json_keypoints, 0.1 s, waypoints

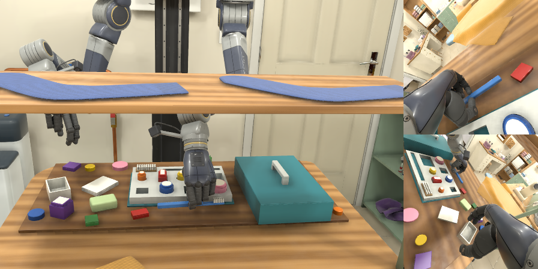R 454 -310 151, 0 0 -100, 82 57 0, 59, tips 15 10 124, 24 84 125, 6 84 125, -10 40 66, -22 39 60. L 641 21 34, 0 0 -100, -100 -3 0, 1, tips 18 -34 106, 18 -56 109, 6 -44 69, -10 -40 61, -21 -40 55. Base. Camera 1468 -67 541, -93 12 -35, 11 99 4
{"right": {"points": [453.6, -309.6, 271.3, 421.7, -332.4, 151.3, 486.5, -287.4, 151.4], "thumb": [14.9, 9.8, 124.4], "index": [24.2, 83.8, 125.4], "middle": [5.8, 83.7, 125.5], "ring": [-10.0, 40.1, 66.0], "little": [-21.5, 38.7, 59.5]}, "left": {"points": [641.0, 20.6, 154.4, 630.5, 20.8, 34.4, 651.8, 21.5, 34.4], "thumb": [17.7, -33.7, 106.4], "index": [18.4, -56.3, 108.7], "middle": [6.3, -43.7, 69.3], "ring": [-9.7, -40.0, 61.4], "little": [-20.9, -40.0, 55.3]}, "base": [0.0, 0.0, 0.000]}

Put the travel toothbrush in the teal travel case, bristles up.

{"right": {"points": [454.0, -309.6, 271.4, 421.2, -331.8, 151.5, 486.6, -287.7, 151.4], "index": [24.2, 84.4, 125.4], "middle": [5.7, 83.8, 125.5], "ring": [-10.1, 40.2, 66.1], "little": [-21.5, 39.2, 59.3]}, "left": {"points": [593.3, 25.0, 188.8, 583.5, 25.2, 68.8, 603.4, 25.9, 68.8], "thumb": [18.0, -39.4, 103.6], "index": [19.5, -49.3, 105.0], "middle": [6.3, -43.7, 65.9], "ring": [-9.7, -40.4, 58.0], "little": [-20.9, -39.9, 53.6]}, "base": [-0.3, -0.3, 0.000]}
